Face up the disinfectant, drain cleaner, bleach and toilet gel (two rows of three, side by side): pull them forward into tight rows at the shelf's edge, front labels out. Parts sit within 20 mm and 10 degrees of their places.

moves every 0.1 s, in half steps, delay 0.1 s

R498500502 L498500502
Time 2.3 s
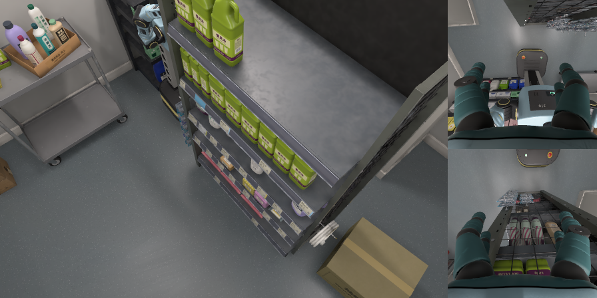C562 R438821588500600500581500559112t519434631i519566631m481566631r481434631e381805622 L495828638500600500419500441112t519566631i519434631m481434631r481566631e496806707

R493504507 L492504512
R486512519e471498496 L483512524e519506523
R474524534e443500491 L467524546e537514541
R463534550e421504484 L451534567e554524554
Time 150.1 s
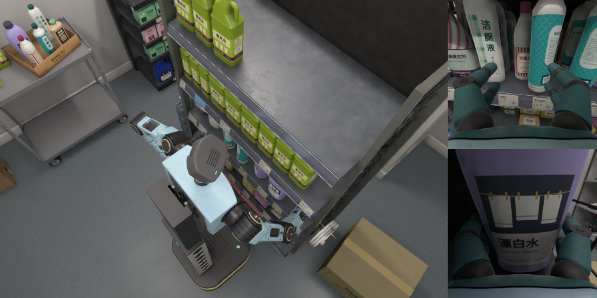C562 R644895420583499555555500417112t519433630i519564631m481564631r481432631e552861338 L469886469570500572572500430078t519547631i519453632m481453631r481548631e391832465

Rt500506501i500501500m500495500r500507501
Rt500512501i500501500m500489500r500513501
Rt500513501m500489500r500512500
Rt500501500m500497500r500510499
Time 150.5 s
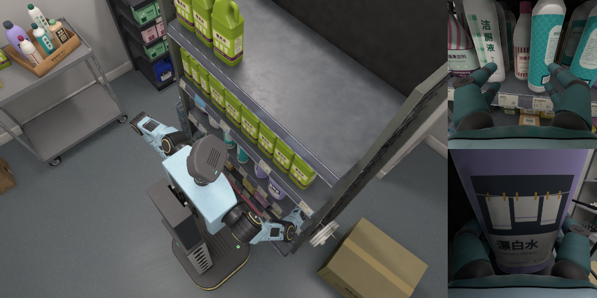C562 R645895420583500555555500417108t519439631i519563632m481559631r481440632e553861339 L470886469570500572572500430078t519547631i519453632m481453631r481548631e391832465

R501500496500498500500t500504502i500491502m500493502r500504502
Rt500515503i500474504m500476503r500519504
Rt500527503i500460503m500461501r500534503
Rt500529503i500459502m500459500r500540501
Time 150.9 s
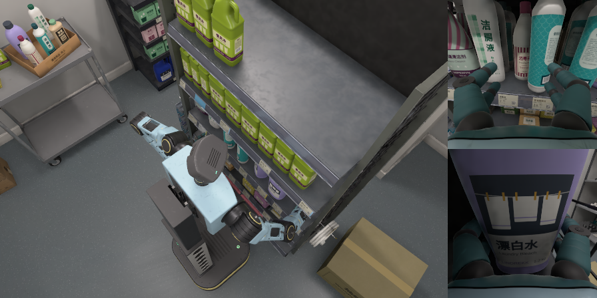C562 R645895420583499556556500417104t519440631i519560632m481556632r481442632e553860339 L470886469570500572572500430078t519547631i519453632m481453631r481548631e391832465

R502498498
R502492498
R502486498
hold
hold
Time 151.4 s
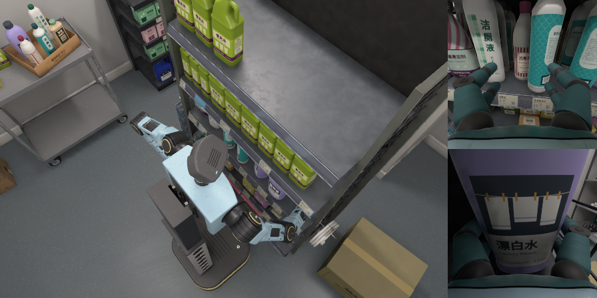C562 R645895420583500556556500417102t519441631i519559632m481556632r481443632e553861339 L470886469570500572572500430078t519547631i519453632m481453631r481548631e391832465

R497486496
hold
hold
hold
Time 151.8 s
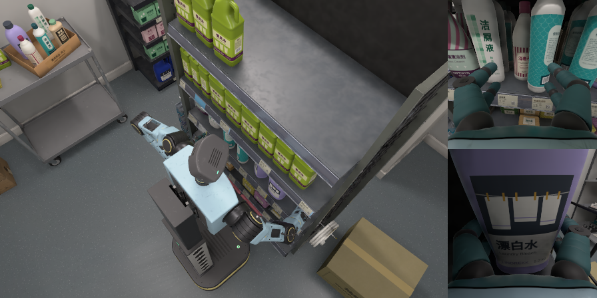C562 R646894420583500556556500417102t518441631i519559632m481556632r481443632e553861338 L470886469570500572572500430078t519547631i519453632m481453631r481548631e391832465

R489492494
R477492486
R461494479500498500500
R450488474
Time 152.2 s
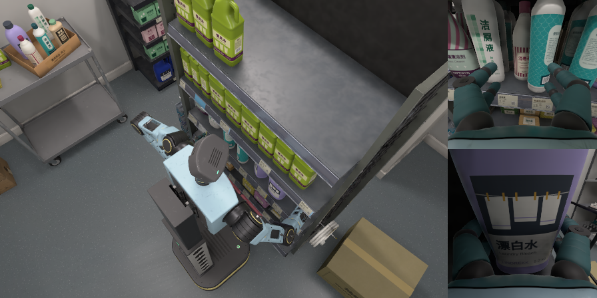C562 R644894419583500556556500417102t518441631i519559632m481556632r481443632e552862336 L470886469570500572572500430078t519547631i519453632m481453631r481548631e391832465

R445488471e469522447
R449486472500498498500e471516451
R456490476e477512460
R465492481e484510471
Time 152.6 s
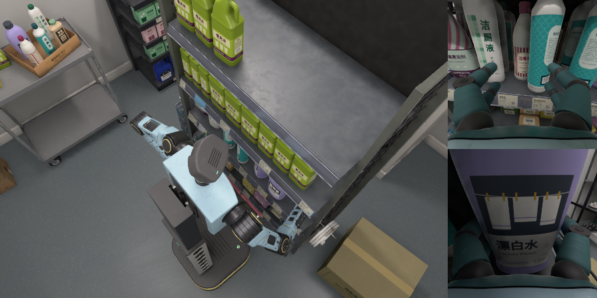C562 R636893414582500557557500418102t518441631i519559632m481556632r481443632e546866328 L470886469570500572572500430078t519547631i519453632m481453631r481548631e391832465

R477500486e492504483
R488510492502498500500t500521503i500471503m500470501r500530502e499500496
R493510497t500507502i500490502m500490502r500510502e503498504
Rt500499500i500501500m500501500r500499500e503500504
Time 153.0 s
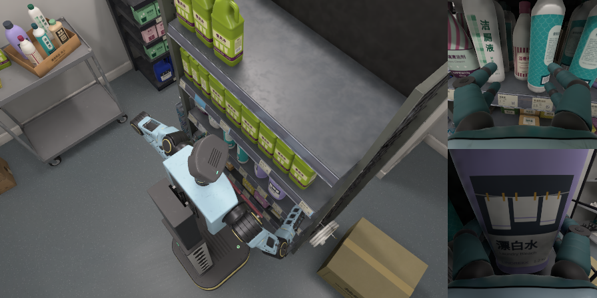C562 R633895412582500557557500418103t518440631i519559632m481556632r481443632e544867324 L470886469570500572572500430078t519547631i519453632m481453631r481548631e391832465

Rt500497500i500503500m500503500r500497500
Rt500495500i500504499m500504500r500495500
Rt500492498i500509497m500511498r500490498
Rt500493498i500510496m500512498
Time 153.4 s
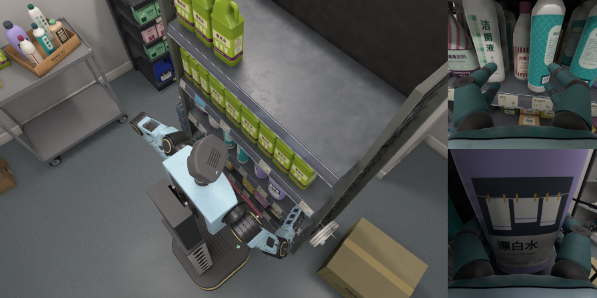C562 R632894412582499558558500418112t518435631i519564631m481561631r481438632e544867324 L470886469570500572572500430078t519547631i519453632m481453631r481548631e391832465

Rt500496499i500508497m500508498
Rt500499500i500501500m500502499
Ri500498501
Ri500497501
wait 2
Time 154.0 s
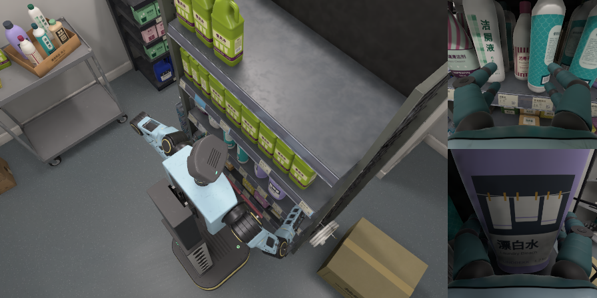C562 R632895412582500558558500418112t518430629i519570629m481569629r481431630e544867324 L470886469570500572572500430078t519547631i519453632m481453631r481548631e391832465

R488500490500498500500
R473500479500494500500
R453500463500488500500
R438498449500482500500
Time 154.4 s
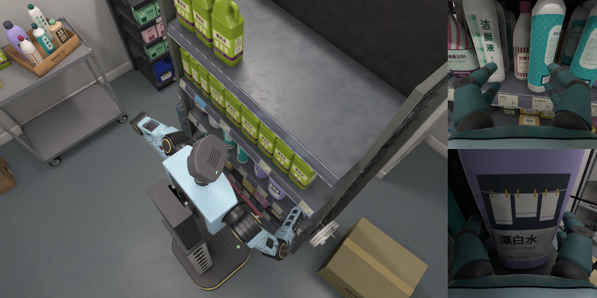C562 R630895411581500559559500419112t518430630i519569629m481569629r481431630e543867322 L470886469570500572572500430078t519547631i519453632m481453631r481548631e391832465

R424494436500474498500
R414490428500466498500t500502501i500499501m500499501r500501501
R407478435500458500500
R404468452502454500500t500508502i500495502m500495502r500508502
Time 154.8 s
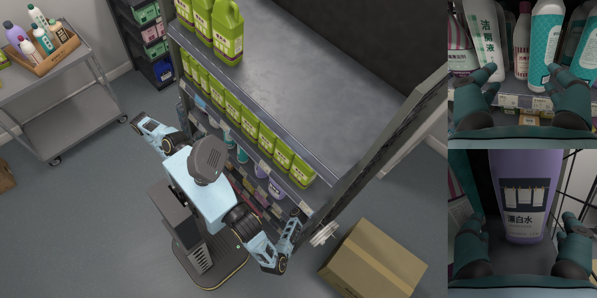C562 R618894401572500570570499428112t518431630i519569630m481569630r481431630e541864306 L470886469570500572572500430078t519547631i519453632m481453631r481548631e391832465

R403464477502452500500t500514501i500487501m500487501r500515501
R405464497502454500500i500487501
R415474512500458500500t500511499i500488500m500488500r500510499
R424484516500462500500t500501500i500497501m500497501r500501500
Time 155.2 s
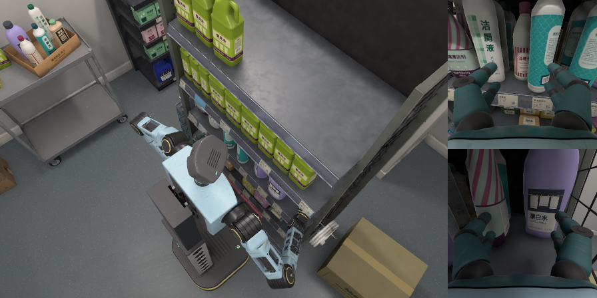C562 R603889398553500585585500447096t518445631i519557631m481558631r481444632e546852291 L470886469570500572572500430078t519547631i519453632m481453631r481548631e391832465

R440492516500470500500t500510501i500484502m500484502r500515502
R454496514502476500500t500503501i500496501m500496501r500504501
R471498508t500513500i500482500m500481500r500518500
R485498505t500498499i500503498m500502498r500497498
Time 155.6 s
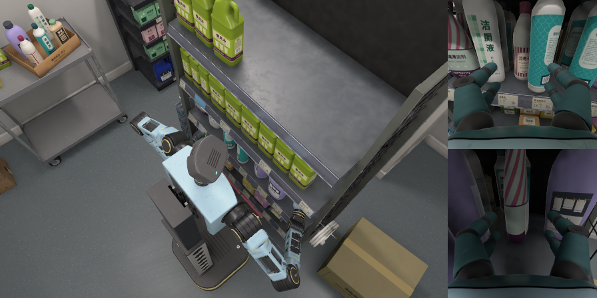C562 R593888401539500592592500461079t518452632i519547633m481548633r481453633e550847289 L470886469570500572572500430078t519547631i519453632m481453631r481548631e391832465

R494498501500496500500t500506499i500493499m500492499r500507499
Rt500494500i500508499m500508499r500492499
hold
hold
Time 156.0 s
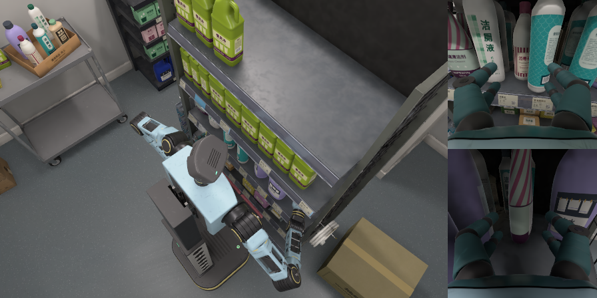C562 R592888401536500593593500464075t518454632i519545632m481545632r481455632e551846289 L470886469570500572572500430078t519547631i519453632m481453631r481548631e391832465

Rt500498499i500503499
R499500506
R504500520
R510502539
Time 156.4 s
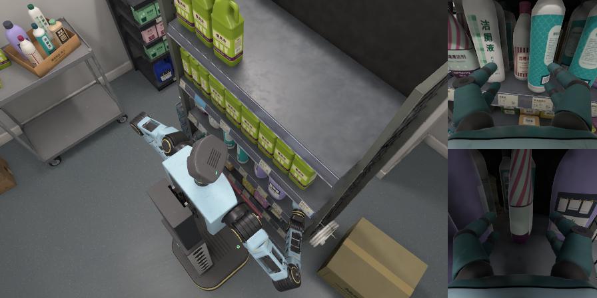C562 R592888402536500593593500464083t518450631i519550631m481550631r481450631e551846289 L470886469570500572572500430078t519547631i519453632m481453631r481548631e391832465

R516508558
R521520573
R527534580
R529534580
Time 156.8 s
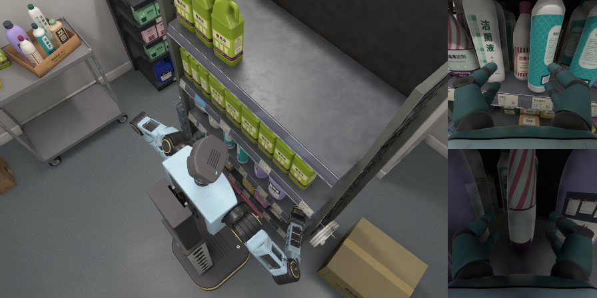C562 R595890411536499593593500464084t518450631i519550631m481550631r481450631e551851296 L470886469570500572572500430078t519547631i519453632m481453631r481548631e391832465

R529526574
R525514562498500500500
R522506548
R515500532
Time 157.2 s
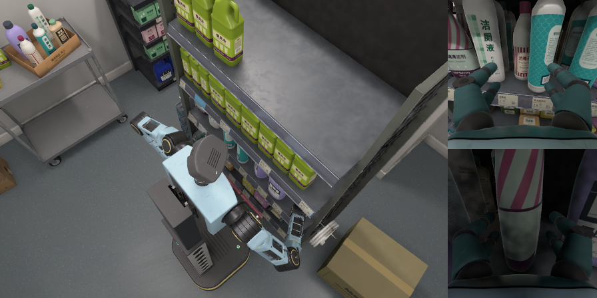C562 R599894423536499593593500464084t518450631i519550631m481550631r481450631e554857308 L470886469570500572572500430078t519547631i519453632m481453631r481548631e391832465

R510498516
hold
hold
Rt500513500i500488500m500489499r500511499
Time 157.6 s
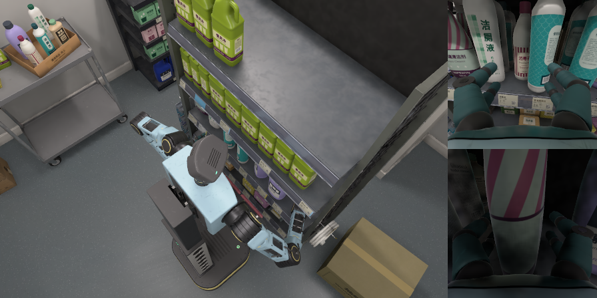C562 R601894426536500593593500464084t518450631i519550631m481550631r481450631e555857312 L470886469570500572572500430078t519547631i519453632m481453631r481548631e391832465

hold
Rt500512500i500488500m500489500r500511500
Rt500512500i500488500m500488500r500512500
Rt500505500i500488500m500488500r500512500
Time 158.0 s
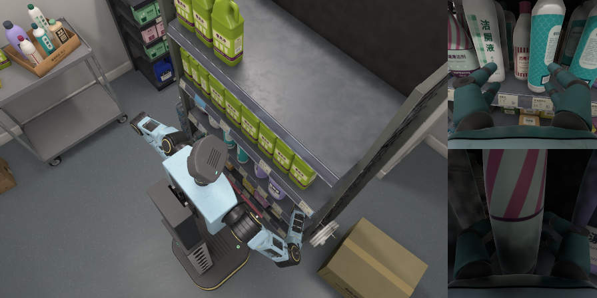C562 R601894426536500593593500464059t518463631i519538631m481539631r481461631e555857313 L470886469570500572572500430078t519547631i519453632m481453631r481548631e391832465

Rt500505500i500501500m500501500r500506500
Ri500494499m500494499r500505499
Rt500514497i500480496m500480496r500519496
Rt500522494i500465490m500465490r500532490
Rt500525492i500461487m500461487r500536487
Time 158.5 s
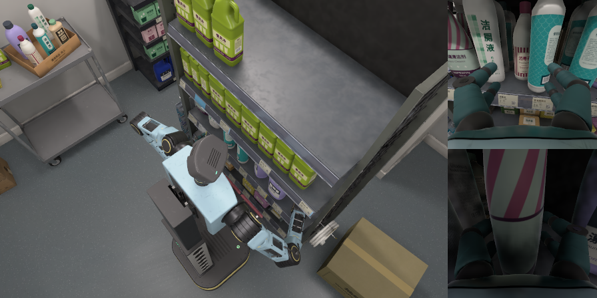C562 R601894426536500593593500464053t518467631i519536631m481537631r481466631e555857313 L470886469570500572572500430078t519547631i519453632m481453631r481548631e391832465

R498496498m500462488r500535488
R498492498t500523493
R500490498t500522494
Rr500533489
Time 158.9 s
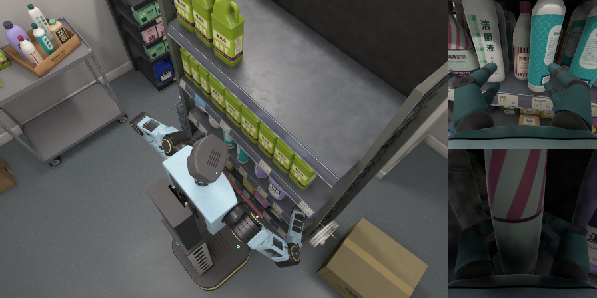C562 R601894426536500593593500464049t518469630i519535631m481535631r481469630e555857312 L470886469570500572572500430078t519547631i519453632m481453631r481548631e391832465

R500490498
hold
hold
hold
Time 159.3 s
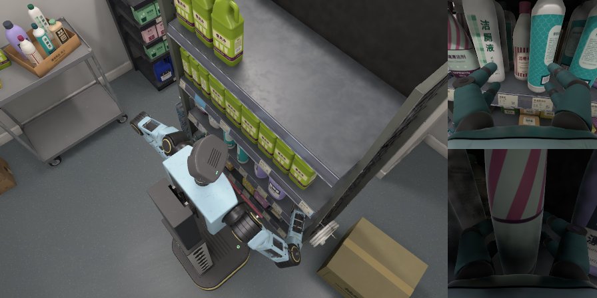C562 R601893426536500593593500464049t518469630i519535631m481535631r481469630e555857312 L470886469570500572572500430078t519547631i519453632m481453631r481548631e391832465

R487496486500496500500
R476496474500490500500
R471498467500488500500
R471496467500488500500
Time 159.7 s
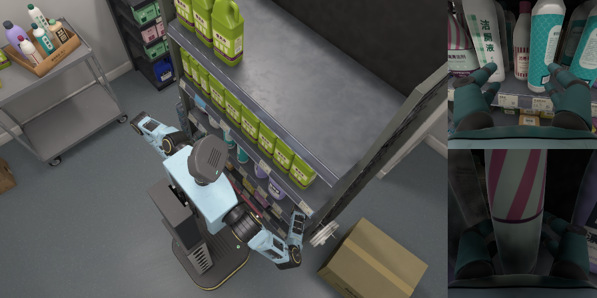C562 R599893424533501594594500467049t518469630i519535631m481535631r481469630e555856310 L470886469570500572572500430078t519547631i519453632m481453631r481548631e391832465

R479500478
R487508486t500517496i500471492m500471493r500526493
Rt500506499i500490499m500490499r500509499
Rt500499500i500501500m500501500r500499500
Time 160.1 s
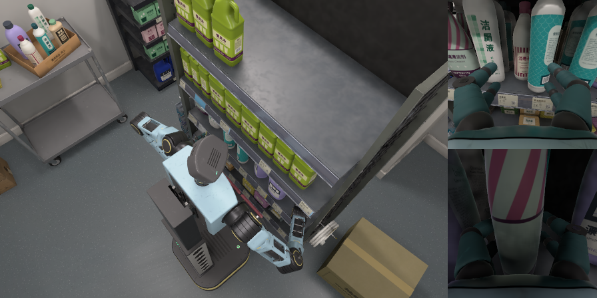C562 R596894420529501596596500471049t518469630i519535631m481535631r481469630e556854306 L470886469570500572572500430078t519547631i519453632m481453631r481548631e391832465

Rt500497500i500503500m500503500r500497500
Rt500496500i500504500m500504500r500495500
Rt500484500i500513500m500513500r500485500
Rt500484500i500514499m500514499
Rt500490501i500508500m500507500r500490500
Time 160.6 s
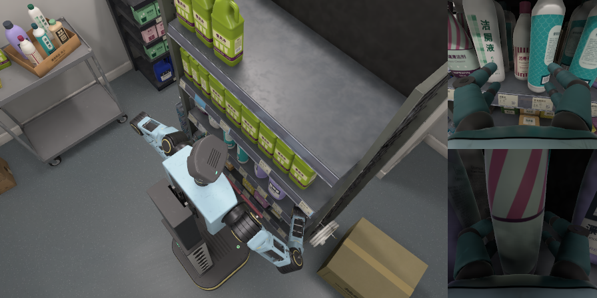C562 R596894420529500596596500471062t518462630i519541631m481542631r481462631e556854307 L470886469570500572572500430078t519547631i519453632m481453631r481548631e391832465

Ri500501500m500501500
Rm500498500r500499500
Rm500498500
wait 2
R493500485
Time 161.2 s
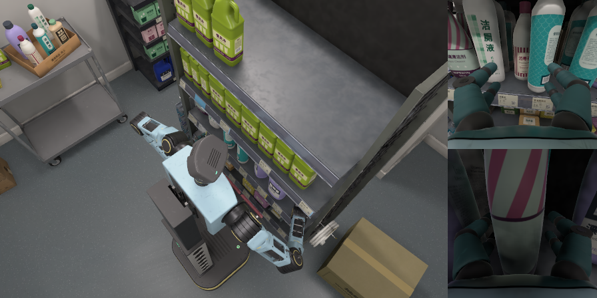C562 R596894420529501596596500471079t518452631i519548631m481548631r481453631e556854307 L470886469570500572572500430078t519547631i519453632m481453631r481548631e391832465

R488500470502500500500
R480498445
R476498423502502500500
R475498401500506500500
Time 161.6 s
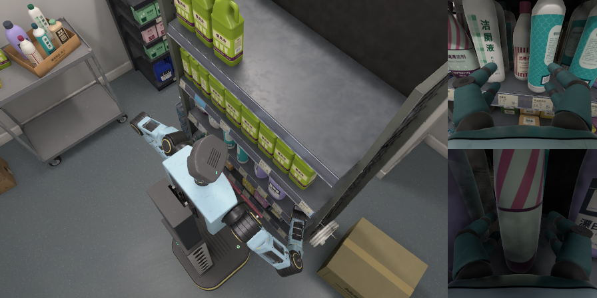C562 R594894415530500596596500470079t518452631i519548631m481548631r481453631e555853303 L470886469570500572572500430078t519547631i519453632m481453631r481548631e391832465

R472500385500510500500e481454420
R463496379502514498500
R450494378502518498500
R434488387502522500500
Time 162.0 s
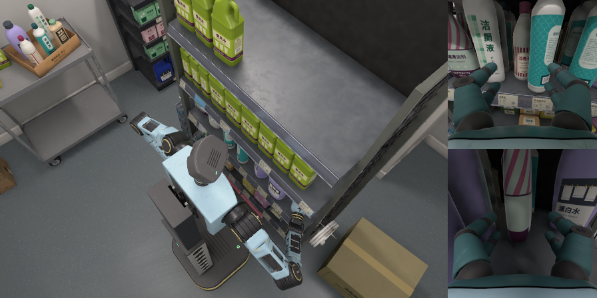C562 R590894397535500594594500465079t518452631i519548631m481548631r481453631e552846291 L470886469570500572572500430078t519547631i519453632m481453631r481548631e391832465

R418482399502526500500t500498500i500502500m500502500r500498500
R400476421502530500500
R386474444502532498500t500494500i500506500m500506500r500493500
R376476474502536498500t500489500i500511500m500511500r500488500e446518476
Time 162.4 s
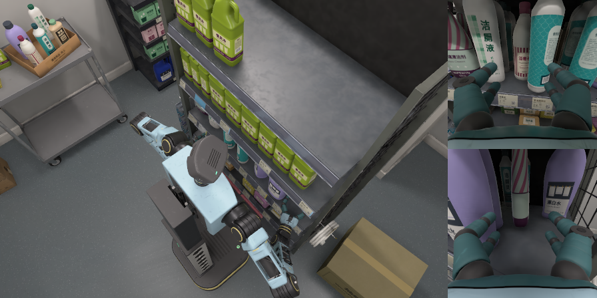C562 R576891382548500588588500452082t518451631i519549631m481549631r481451631e547838280 L470886469570500572572500430078t519547631i519453632m481453631r481548631e391832465

R371478500502538500500t501494500i500506500m500506500r500494500e425550491
R372484524500538500500t501487499i500515499m500515499r500485499
R375490538500536500500t500487498i500514498m500514498r500487498
R388494543500532500500
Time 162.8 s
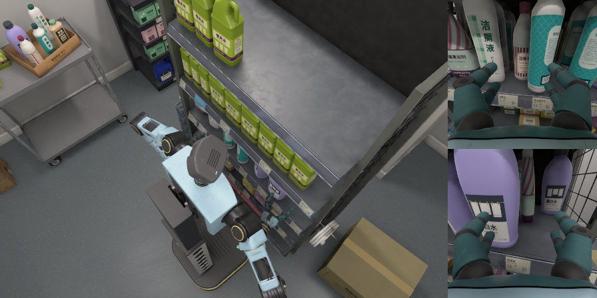C562 R557888381565500576576500435107t519438631i519561631m481561631r481438631e536843277 L470886469570500572572500430078t519547631i519453632m481453631r481548631e391832465

R405496542500528500500t500495498
R424498536500520500500t500499499
R443498530500516500500
R465500519
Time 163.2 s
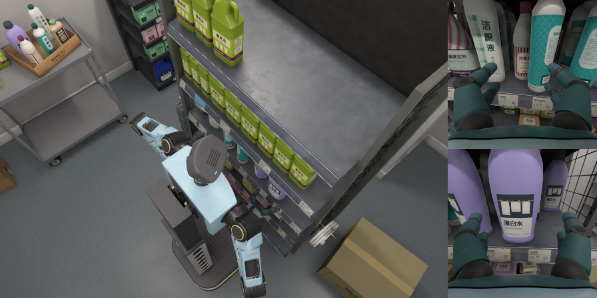C562 R542888387576500565565500424112t519430629i519570629m481570629r481431629e518856283 L470886469570500572572500430078t519547631i519453632m481453631r481548631e391832465

hold
hold
hold
hold
hold
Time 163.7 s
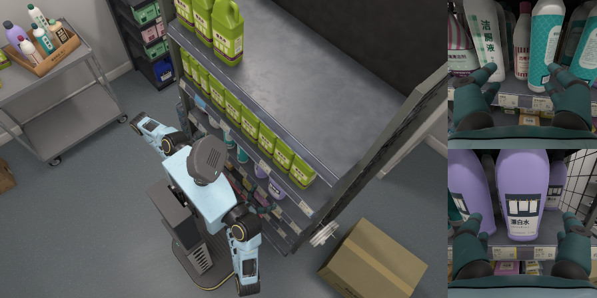C562 R539888389578500563563500422112t519430629i519570629m481570629r481431629e513859286 L470886469570500572572500430078t519547631i519453632m481453631r481548631e391832465

hold
R514500509
R531502522
R548516537
R561530547
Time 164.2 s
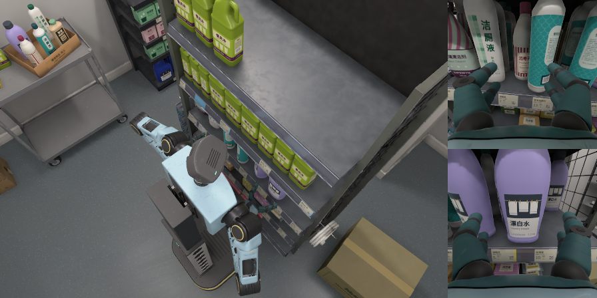C562 R541888391578500563563499422112t519430629i519570629m481570629r481431629e513860286 L470886469570500572572500430078t519547631i519453632m481453631r481548631e391832465

R566538552
R568538553500500502500
R561528549
R554516542e522520536
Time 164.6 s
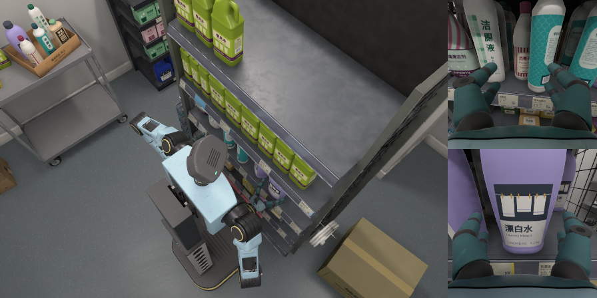C562 R552894400578499563563500422112t519430629i519570629m481570629r481431629e515865293 L470886469570500572572500430078t519547631i519453632m481453631r481548631e391832465

R544506534
R534502526
R522500516
hold
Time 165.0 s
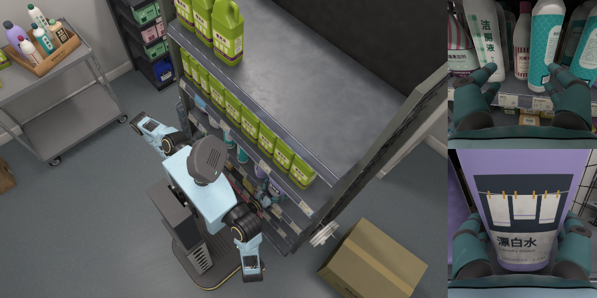C562 R559895405578500563563500422112t519430629i519570629m481570629r481431629e518868299 L470886469570500572572500430078t519547631i519453632m481453631r481548631e391832465

hold
Rt500506502i500490502m500492502r500506502
Rt500512502i500484502m500486502r500512502
Rm500488502
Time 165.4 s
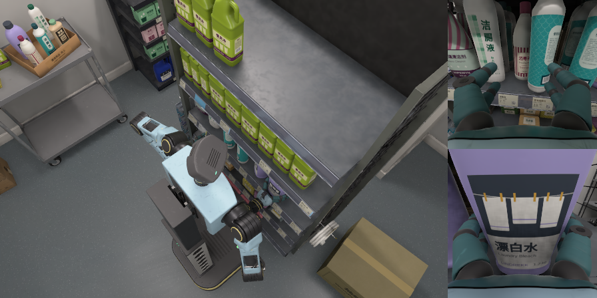C562 R559895406578500563563500422112t519433630i519566630m481567630r481433630e519868300 L470886469570500572572500430078t519547631i519453632m481453631r481548631e391832465

Rt500513500i500503499m500487500r500513500
Rt500505502i500492503m500494502r500506502
Rt500514504i500474505m500479504r500520504
Rt500523504i500454502m500462503r500533503
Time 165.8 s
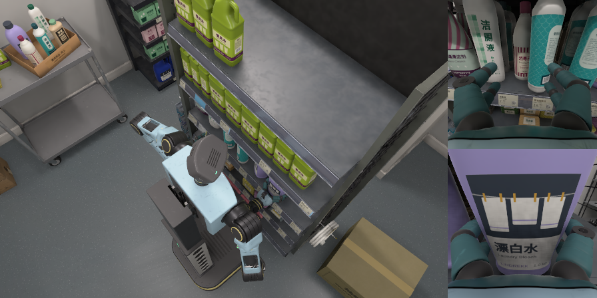C562 R560895406578500563563500422107t519441631i519563630m481559631r481443631e519868300 L470886469570500572572500430078t519547631i519453632m481453631r481548631e391832465

Rt500527503i500453501m500458501r500538501
R500498500i500456501m500460501
R500492500i500458501r500538501
R500488500
R500486500
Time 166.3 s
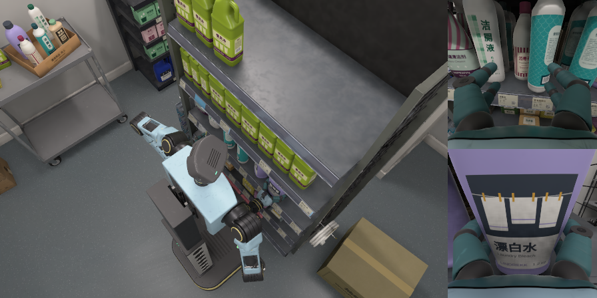C562 R559895406578500563563500422102t518441631i519560631m481557632r481444632e519868299 L470886469570500572572500430078t519547631i519453632m481453631r481548631e391832465

hold
hold
hold
hold
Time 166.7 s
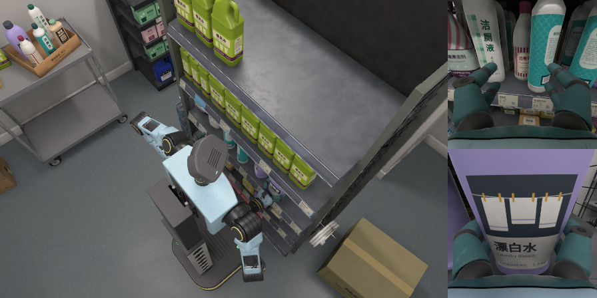C562 R560894406578500563563500422102t518441631i519560631m481557632r481444632e519868299 L470886469570500572572500430078t519547631i519453632m481453631r481548631e391832465

hold
R507494486
R519494472
R539496453
R561492440
